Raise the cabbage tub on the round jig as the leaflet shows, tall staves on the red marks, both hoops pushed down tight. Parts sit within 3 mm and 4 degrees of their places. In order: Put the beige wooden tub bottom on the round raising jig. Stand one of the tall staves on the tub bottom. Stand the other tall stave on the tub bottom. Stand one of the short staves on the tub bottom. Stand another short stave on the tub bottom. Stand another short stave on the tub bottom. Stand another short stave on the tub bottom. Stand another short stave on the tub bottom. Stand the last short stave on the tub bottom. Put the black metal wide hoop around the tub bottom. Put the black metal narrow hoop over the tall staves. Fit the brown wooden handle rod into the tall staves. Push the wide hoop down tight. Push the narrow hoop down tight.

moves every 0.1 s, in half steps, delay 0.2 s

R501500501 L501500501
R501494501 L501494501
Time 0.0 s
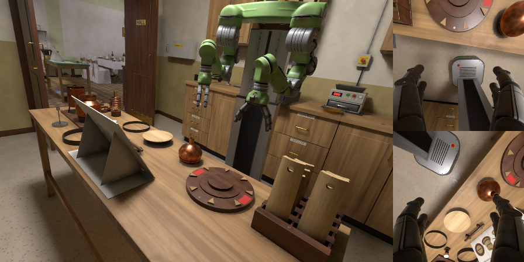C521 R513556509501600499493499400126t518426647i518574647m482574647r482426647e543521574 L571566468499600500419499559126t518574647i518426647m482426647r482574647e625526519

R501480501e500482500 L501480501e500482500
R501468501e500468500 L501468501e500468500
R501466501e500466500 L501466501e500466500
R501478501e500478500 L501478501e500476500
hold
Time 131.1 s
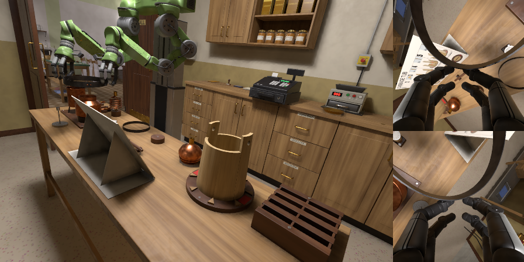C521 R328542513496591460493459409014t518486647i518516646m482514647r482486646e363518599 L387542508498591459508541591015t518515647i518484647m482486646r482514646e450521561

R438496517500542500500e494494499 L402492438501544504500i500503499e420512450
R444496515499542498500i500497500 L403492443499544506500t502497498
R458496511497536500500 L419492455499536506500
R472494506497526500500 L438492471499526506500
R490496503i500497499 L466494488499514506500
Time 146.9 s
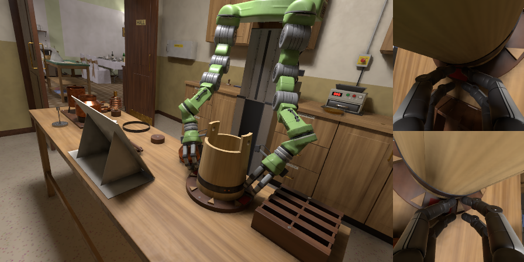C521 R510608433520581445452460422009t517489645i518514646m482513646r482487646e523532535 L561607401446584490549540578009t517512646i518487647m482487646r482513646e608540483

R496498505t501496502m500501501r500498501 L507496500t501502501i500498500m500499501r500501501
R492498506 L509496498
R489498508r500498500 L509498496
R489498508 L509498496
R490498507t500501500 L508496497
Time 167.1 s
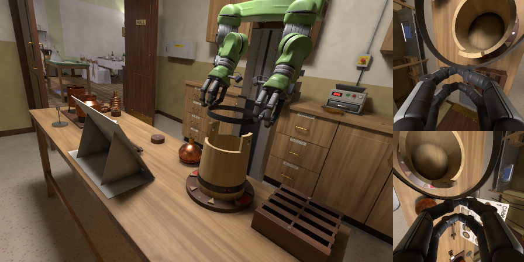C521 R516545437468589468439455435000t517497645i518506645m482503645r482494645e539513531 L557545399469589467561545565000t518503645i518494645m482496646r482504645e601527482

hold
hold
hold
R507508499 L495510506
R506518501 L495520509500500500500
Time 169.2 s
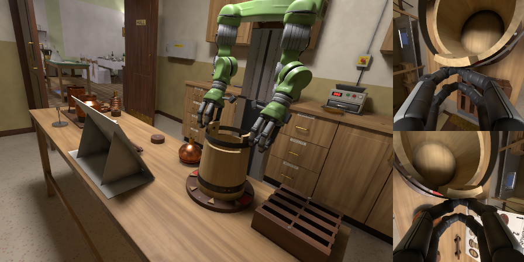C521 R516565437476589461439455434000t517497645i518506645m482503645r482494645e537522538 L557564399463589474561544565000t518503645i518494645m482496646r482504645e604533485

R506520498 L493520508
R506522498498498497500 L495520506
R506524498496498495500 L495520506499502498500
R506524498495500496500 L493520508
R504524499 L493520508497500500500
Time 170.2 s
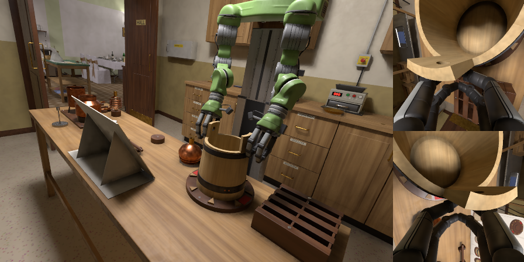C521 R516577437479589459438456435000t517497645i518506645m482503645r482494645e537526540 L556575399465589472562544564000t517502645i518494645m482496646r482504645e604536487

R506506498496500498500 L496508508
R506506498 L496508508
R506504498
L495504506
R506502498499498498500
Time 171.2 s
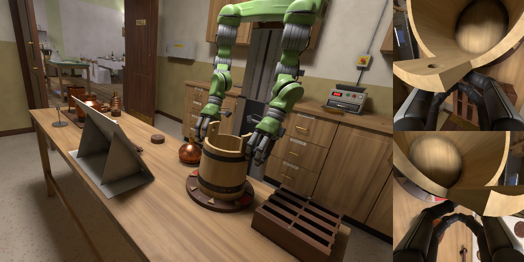C521 R516580437480588458437455436000t517498644i518507645m482503645r482494645e537527541 L556577399466589472562544564000t518502644i518494645m482496646r482504645e604537488

hold
R506500498
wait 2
R504500499 L498500504
R503498500 L501498502
R501498502 L504498499499500498500
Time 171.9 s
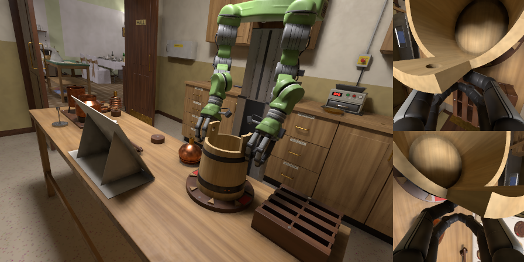C521 R516580437480588458437455436000t517498644i518507645m482503645r482494645e537527541 L557578399465589472563545564000t518502645i518494645m482496646r482504645e604537488

R499498506 L506498498
R496498508499500498500 L506496498t500471480i500543467m500542466r500458467
R495500509t501529480i500458467m500459466r500541469 L508496497t500470479i500544466m500543465r500457465
R492500509t500524485i500464475m500465474r500535476 L509498495t500469477i500545463m500544462r500456462
R492498509t500527482i500460471m500461470r500539472 L509498495
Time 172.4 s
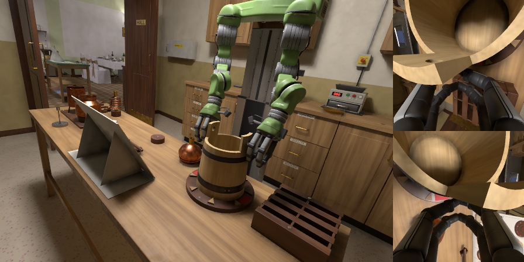C521 R515580438481588458437456436000t518498645i518506645m482503645r482494645e537528542 L558577398465590472563544564000t518502645i518494646m482496646r482504645e604537487

R492498509t500530479i500457466m500458465r500542467 L506496495
R493500508t500531477i500456463m500457462r500544464 L505498496
L503498500t500471480i500542466m500542466r500458466
Lt500477485i500536475m500535475r500465475
Rt501526482i500462471m500462470r500537472 Lt500483490i500528483m500527483r500473483
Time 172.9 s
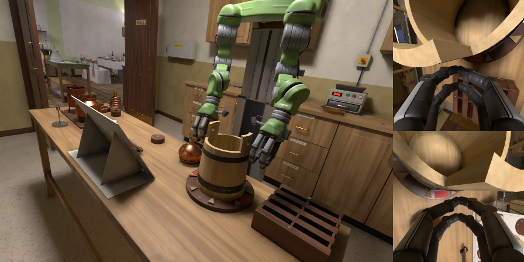C521 R513580440481588457437456436000t518498645i518506645m482503645r482494645e536528543 L560577396465590472563544564000t518502645i518494646m482496646r482504645e605537486

Rt501520487i500469480m500470479r500530480 Lt500490494i500518490m500518490r500482490
R499494506t500516490i500474484m500475483r500525485 L501494502t500494496i500513493m500512493r500488493
R491478512t500507494i500484490m500485490r500515491 L508478497501502502500t500505499i500501498m500501497r500499497
R480464523501500504500t500490499i500504498m500505498r500496498 L513460490502504506500t500523501i500480502m500479501r500521501
R457472546501502512500t500479501i500518501m500520501r500481501e498496507 L519452482508508517500t500535501i500465502m500465501r500535501e509488463
R438486566502506519500t500480502i500520503m500521502r500480502 L526452478515514529500t500531501i500467502m500467502r500534502
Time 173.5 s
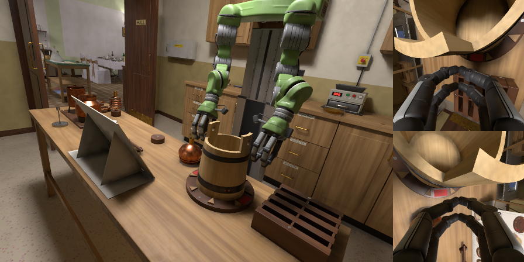C521 R511576442479588458438455436000t518494644i518506644m482505645r482494644e536528545 L561573395463589473563545563004t518511645i518491645m482491645r482508645e605535484

R427496575500506520500t500487502i500516503r500484503 L523452477519518534500t500517500i500480500r500521500
R421500577500506520500t500496501i500506501m500507501r500494501 L518454481523518533500t500505500i500493499m500492500r500507500
R411508574499506516500t500501500m500501500 L507458489528518529500t501500500m500498500
R404512572497504510500i500499500r500501500 L496460495531518524500t500499500m500501500
R401514572m500499500 L487462503535518519500t500498500i500501500r500499500
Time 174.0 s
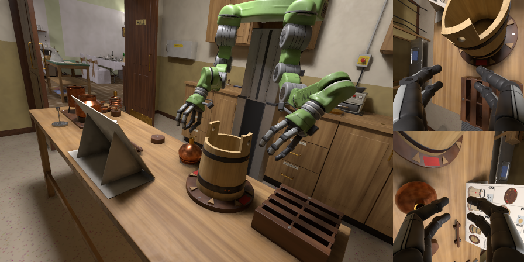C521 R490575461464584459443445439034t518475646i518524647m482525647r482475646e535532560 L565561390437577497559550564065t518541646i518460647m482459647r482540647e610526468

R400516570498500504500m500499500r500502500 L481462508537518515500
R400516570496500505500t500501500i500499500m500499500 L477464510538518513500r500499500
R401516572m500499500 L477466510537516512500i500501500m500501500r500499500
R400516570496502505500m500499500 L482472509530512509500
R402516569t500501501i500499500m500498500r500501500 L486480508522510506500t500499501i500501500m500501500r500498500
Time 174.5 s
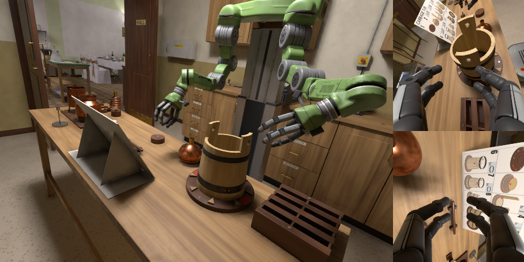C521 R462579479461582457444442440030t518477646i518523647m482524647r482477646e532534568 L560551392429562533563536569063t518539646i518461647m482460647r482540647e609508448

R403516571498500504500m500499500 L493488508
R400514570496500505500t500501500 Lt500499500r500499500
R401516572 L501498504500500500500
R403516571497502502500
R405520567495502504500
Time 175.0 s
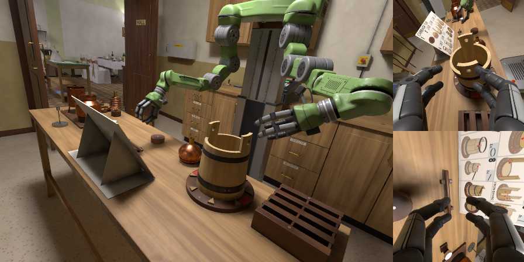C521 R434584498459579455446439442028t518478647i518522647m482522646r482478646e525536569 L558548393429556542565531569061t518538647i518461647m482461647r482538647e608502443

R414528562498500504500
R433544547500500503500
R455558533
R479564519500502503500
R495562506
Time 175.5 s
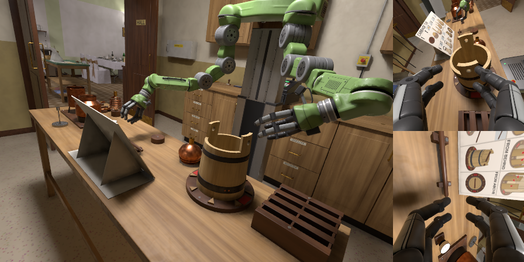C521 R413594512457577453447436444028t518478646i518522647m482522646r482478646e512536569 L558548393429556542565531569061t518538647i518461647m482461647r482538647e608502443

R501556502
R503544500500500500500
R504524499
R503506500
hold
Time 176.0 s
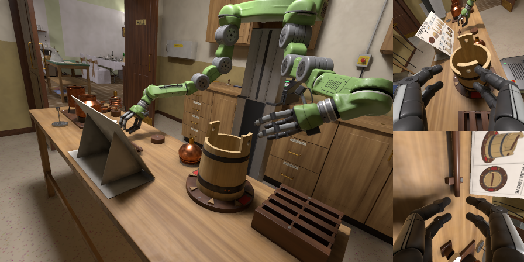C521 R412607513456577453448436444028t518478646i518522647m482522646r482478646e509538568 L558548393429556542565531569061t518538647i518461647m482461647r482538647e608502443

hold
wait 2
R492512493
R486524485
R484528482
R485526484
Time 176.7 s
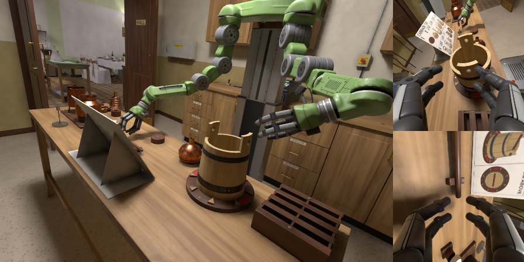C521 R411609511456577453448436444028t518478646i518522647m482522646r482478646e506537567 L558548393429556542565531569061t518538647i518461647m482461647r482538647e608502443

R487522487
R490518490
hold
R500502500
Rt500499501
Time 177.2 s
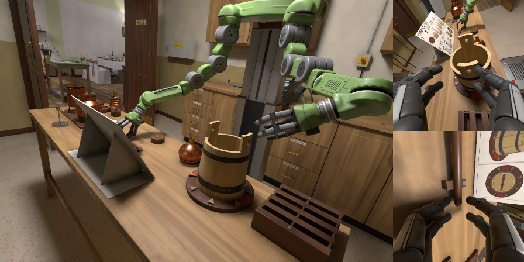C521 R407616507456577453448436444028t518479646i518522647m482522646r482478646e500535563 L558548393429556542565531569061t518538647i518461647m482461647r482538647e608502443

R501500502t500498501
Rt500501501i500497500m500497500r500502501
Rt500504500i500495500m500495500r500504500
Rt500504500i500494500r500504500
Rt500505500i500494500m500495500r500505500
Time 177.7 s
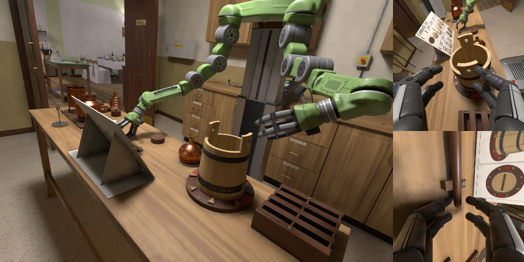C521 R407616507456577453448436444023t518481647i518520647m482520647r482481647e500535563 L558548393429556542565531569061t518538647i518461647m482461647r482538647e608502443

Rt500504500i500494500m500495500r500505500
Rt500504500i500494500m500495500
Rt500505500i500494500m500495500r500505500
Rt501500500i500499499m500495500r500505500
Rt500499500m500495500r500505500
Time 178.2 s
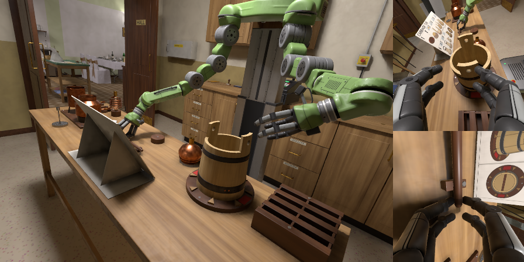C521 R407616507456577453448436444011t518487647i518513647m482513647r482487646e500535563 L558548393429556542565531569061t518538647i518461647m482461647r482538647e608502443

Rm500495500r500505500
Rm500495500r500505500
Rt500501500m500497500r500503500
Rt500515493i500481491m500482490r500518490
Rt500528485i500464478m500465476r500534476
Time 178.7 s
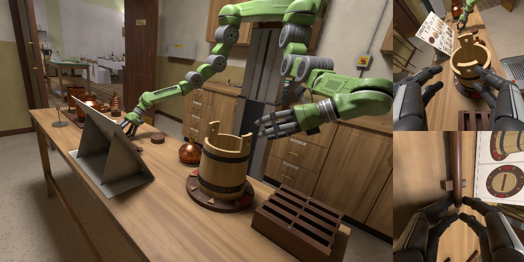C521 R407616507456577453448436444012t518486647i518513646m482507647r482493647e500535563 L558548393429556542565531569061t518538647i518461647m482461647r482538647e608502443

Rt500534478i500456466m500456462r500544462
Rt500527482i500463472m500457464r500542464
R501496502t500496503i500506505m500500502r500499502
R501482502t500499503i500503505r500500502
R501464502m500499501r500501501
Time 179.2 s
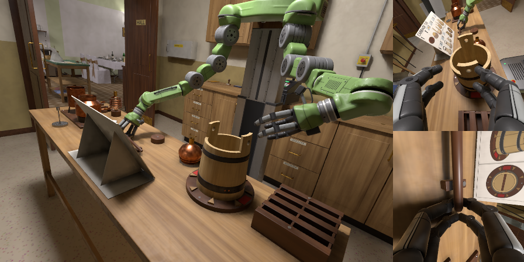C521 R407616507456577453448436444000t518494644i518504643m482505646r482495645e500535563 L558548393429556542565531569061t518538647i518461647m482461647r482538647e608502443

R502456503t500504500i500498501
R501450502t500510495i500486493m500483492r500517492
R501434502t500523486i500468479m500466477r500534477
R507420499t500532476i500456462m500454460r500546460
R528414493t500531477m500454459r500546460
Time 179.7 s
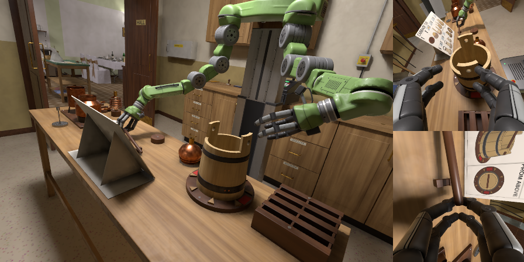C521 R408603507456577453448436444000t518495646i518504645m482505647r482495647e504535565 L558548393429556542565531569061t518538647i518461647m482461647r482538647e608502443

R553418487499500498500
R571432480i500458464m500455460
R550462486499498498500
hold
Rr500545461
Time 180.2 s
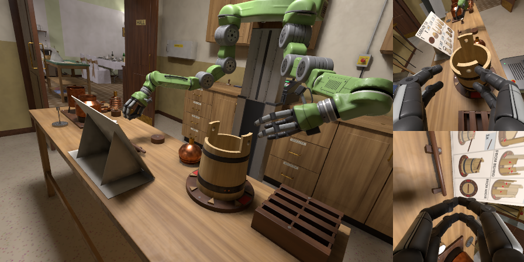C521 R420584504456577453448436444000t518496645i518504645m482505646r482496646e516534568 L558548393429556542565531569061t518538647i518461647m482461647r482538647e608502443

Rt501530478i500459465m500456461r500544462
R500500503t501524483i500465473m500462470r500537471
Rt500518488i500473481m500470478r500530479
Rt500512492i500480487m500477485r500523485
R497504502503498498500t500508494i500486491m500483489r500516489
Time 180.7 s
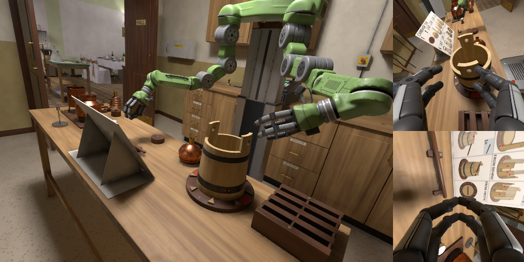C521 R420584504457577452447436444000t518495645i518504645m482505646r482496646e516534568 L558548393429556542565531569061t518538647i518461647m482461647r482538647e608502443

R490514503509498493500t500495498i500503498m500500496r500499496
R485522504515496491500t500483501i500519502m500517500r500482500
R482530504520494487500t500481502i500523504m500522502r500478502
R481532505522494486500i500518504m500518503r500482503
R479534506523494484500t500495501i500508501m500508501r500492501
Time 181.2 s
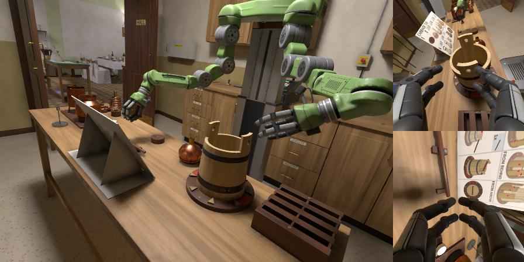C521 R417589504464584460445446436021t518480645i518517646m482517645r482483645e509531564 L558548393429556542565531569061t518538647i518461647m482461647r482538647e608502443

R481536505522494486500
R483536501517496489500t500502500i500499499m500499500r500501500
R486536498512498493500
R489532496t500502500r500502500
R494526495502500499500i500499500m500499500
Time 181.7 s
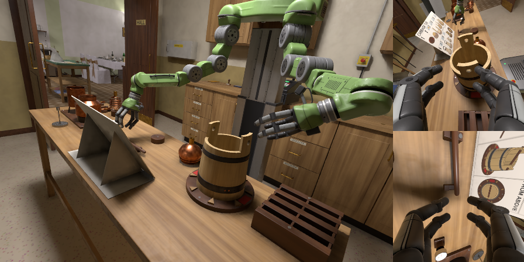C521 R412600504476594474443465426033t518476646i518524647m482524647r482475646e494524556 L558548393429556542565531569061t518538647i518461647m482461647r482538647e608502443

R498520497m500499500
R497512500i500499500m500499500
Ri500499500m500499500
Rt500501500i500499500m500499500r500501500
Rm500499500
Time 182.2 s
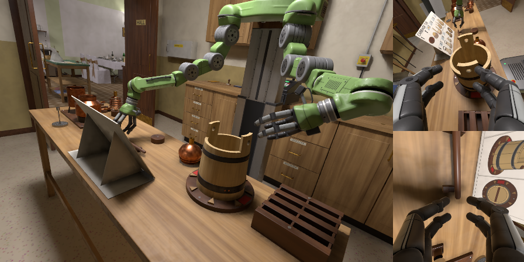C521 R410605503477594475443466425030t518477646i518523646m482523647r482477646e491523553 L558548393429556542565531569061t518538647i518461647m482461647r482538647e608502443

hold
R500508500
R496520495
R494526495
R494524495
R495522496
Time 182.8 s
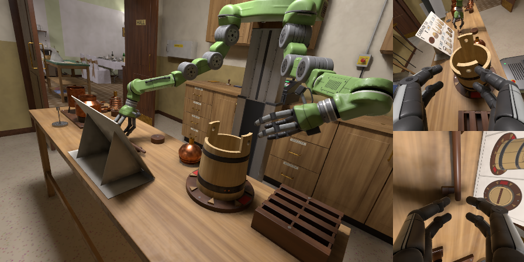C521 R410609502477594475443466425029t518478646i518522646m482522647r482478646e488522552 L558548393429556542565531569061t518538647i518461647m482461647r482538647e608502443

R498518497
R500510500
Rt500499501
hold
hold
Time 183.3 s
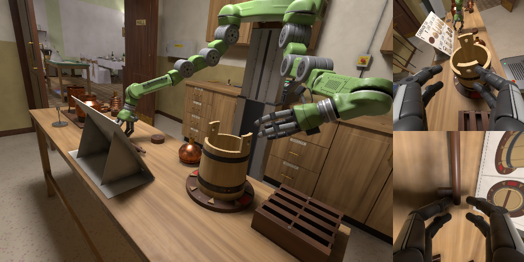C521 R408614501476594475443466425027t518480646i518522646m482522647r482478646e484520550 L558548393429556542565531569061t518538647i518461647m482461647r482538647e608502443

R506502501t501497501
R508506501
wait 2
Rt501496502
Rt501495502
Rt501500501i500498500m500497500r500502500
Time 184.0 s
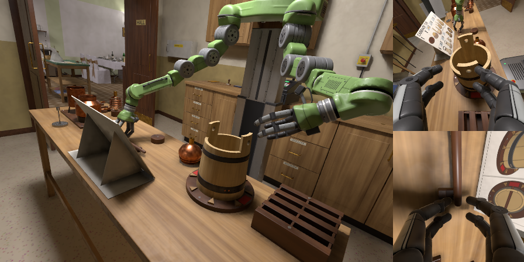C521 R408614501476594475443466425027t518480646i518522646m482522647r482478646e484520549 L558548393429556542565531569061t518538647i518461647m482461647r482538647e608502443

Rt500504500i500495500m500495500r500504500
Rt500504500m500495500
Rt500504500i500495500m500495500r500504500
Rt501504500i500495500m500495500r500504500
Rt501504500i500495500m500495500r500504500
Rt501503501i500495500m500495500r500504500
Rt501498501i500499500m500495500r500504501
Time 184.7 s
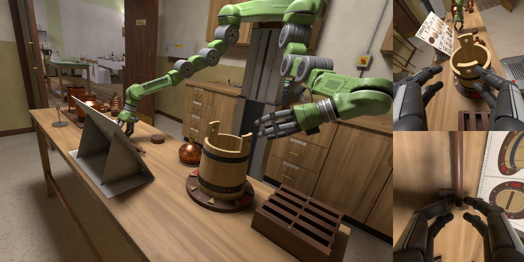C521 R409615501476594475443466425013t518487646i518516647m482515647r482483646e484520549 L558548393429556542565531569061t518538647i518461647m482461647r482538647e608502443

Rm500495500r500504500
Ri500500499m500495500r500505500
Rm500495500r500506500
Rm500495500
Rr500505500
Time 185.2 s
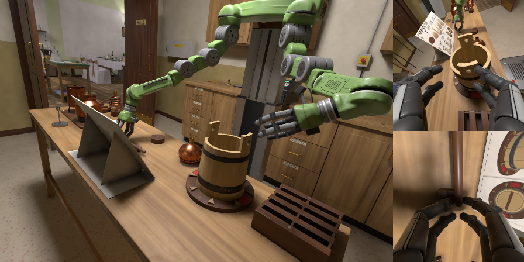C521 R409614501476594475443466425013t518486646i518515647m482508647r482489647e484520549 L558548393429556542565531569061t518538647i518461647m482461647r482538647e608502443

Rt501506498i500491497m500491496r500509496
Rt501519491i500472486m500473483r500527483
Rt501531481i500458471m500459466r500541467
Rt501532479i500458468m500456461r500544463
Rt501528482i500467476m500457463r500543465
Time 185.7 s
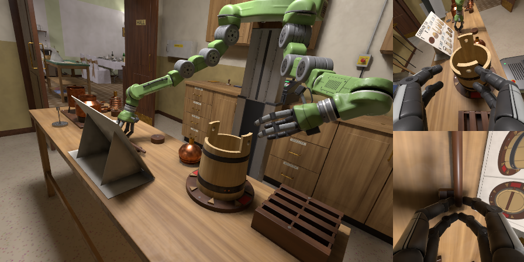C521 R409615501476594475443466425000t518493644i518504642m482504646r482494646e484520550 L558548393429556542565531569061t518538647i518461647m482461647r482538647e608502443

R503494498t501528481i500468476m500457463r500543464
R503482498t500499503i500506506m500500501r500501501
R502470499i500505506
R504464502t500500502
R502466503t500504500i500499502r500503500
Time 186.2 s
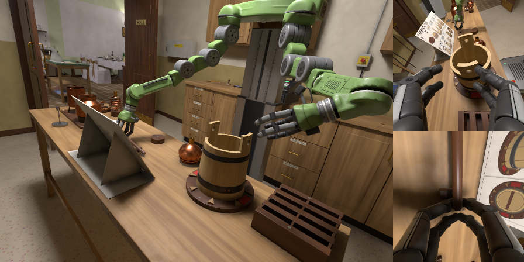C521 R409613501476594475443466425000t518492646i518504643m482505647r482494646e486521550 L558548393429556542565531569061t518538647i518461647m482461647r482538647e609502443

R502468503t500512495i500485493m500482491r500518492
R501472504t500524485i500467478m500465476r500535476
R501484504t500534475i500455461m500453459r500547459
R501492502i500457463
Rm500455460
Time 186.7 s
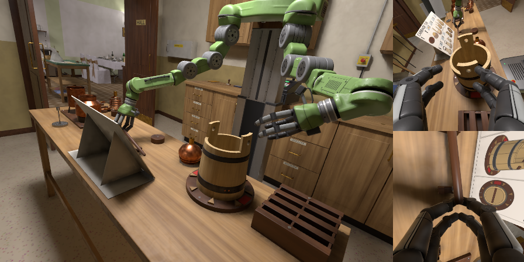C521 R409604501476594475443466425000t518496646i518505646m482505647r482495646e489521552 L558548393429556542565531569061t518538647i518461647m482461647r482538647e608502443

R501498502t501531477r500545461
R502500503
R502508506
R502516509t500531477
R503518510
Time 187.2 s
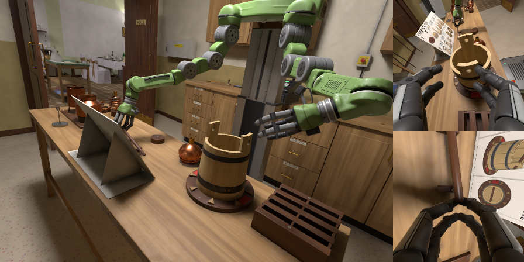C521 R409605501476594475443466425000t519496645i518505646m482504646r482495646e488521552 L558548393429556542565531569061t518538647i518461647m482461647r482538647e608502443

R506518511
R505518509
R505516509t499530478
R503514510
R502512509
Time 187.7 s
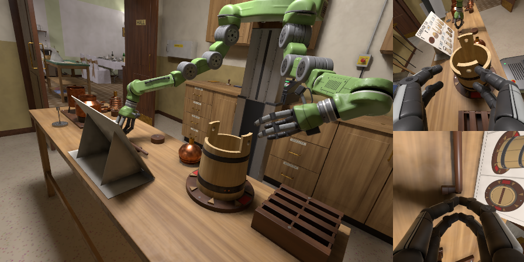C521 R410610503477594475443466425000t519497645i518505646m482504646r482495646e488522552 L558548393429556542565531569061t518538647i518461647m482461647r482538647e608502443

R502508506t500530478
R502502503t500527480i500459466m500458464r500543464
Rt500522485i500466475m500465473r500536473
Rt500515490i500474483m500473481r500528481
Rt500511492i500479487m500478485r500523485
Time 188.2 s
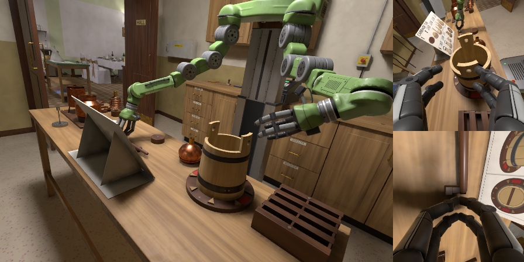C521 R410613504476594475443466425000t519496645i518506646m482504646r482495646e488523553 L558548393429556542565531569061t518538647i518461647m482461647r482538647e608502443

Rt500505495i500488491m500487490r500514490
Rt500493500i500504499m500503498r500496498
Rt500485502i500516502m500515501r500484501
Rt500484502i500517503m500516502r500483502
Rt500490501i500512502m500513502r500487502
Rt500497501m500505501r500495501
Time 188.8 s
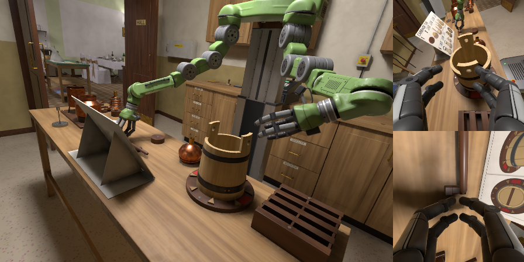C521 R410613504476594475443466425018t519482646i518516646m482516646r482484646e488523553 L558548393429556542565531569061t518538647i518461647m482461647r482538647e608502443

Rt500501500i500500501r500500501
Ri500499500m500499500r500502500
Rt500502500i500498500m500498500
hold
Rr500501500
R501494502t500496501i500503500m500503500r500497500
R502480503
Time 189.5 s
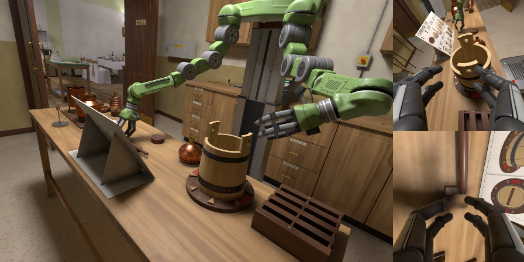C521 R410613504476594475443466425022t519481646i518519647m482519647r482481647e488523553 L558548393429556542565531569061t518538647i518461647m482461647r482538647e608502443

R506464501498500501500t500497500
R515460493495500504500m500501500r500499500
R532468485491498507500t500501500
R550486476486498511500
R559502469483500514500
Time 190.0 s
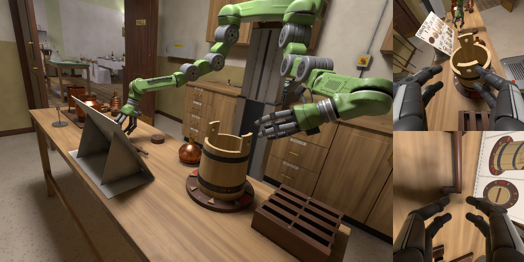C521 R413605502474592472444461426029t519477646i518522647m482522647r482478647e496526556 L558548393429556542565531569061t518538647i518461647m482461647r482538647e608502443

R563510466481500515500
R560512466480498513500
R539520469485498509500
R516528475491498507500
R499528483
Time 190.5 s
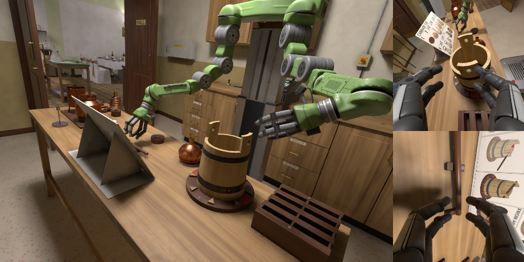C521 R428607493464583458450444433028t519478647i518522647m482522647r482478647e513536561 L558548393429556542565531569061t518538647i518461647m482461647r482538647e608502443

R492526486
R491520489
R494518492
R496510498
hold
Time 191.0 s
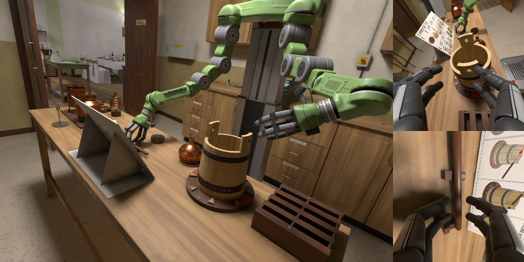C521 R426614488463582456451443434028t519478647i518522647m482522647r482478647e509536558 L558548393429556542565531569061t518538647i518461647m482461647r482538647e608502443

hold
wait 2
Rt500503500i500496500m500497500r500503500
Rt500505500i500494500m500495500r500505500
Rt500505500m500495500r500505500
Rt500505500i500494500m500495500r500505500
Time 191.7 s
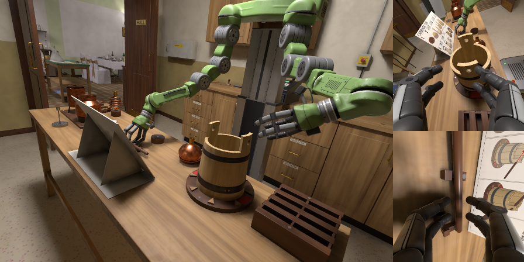C521 R426614488463582456452443434025t519480647i518521647m482521647r482479647e509536557 L558548393429556542565531569061t518538647i518461647m482461647r482538647e608502443

Rt500505500i500494500m500495500r500505500
Rt500505500i500494500m500495500r500505500
Rt500505500i500498499m500495500r500505500
Rt500502499i500496498m500498499r500501499
Rt500505497i500490496m500493497r500507497
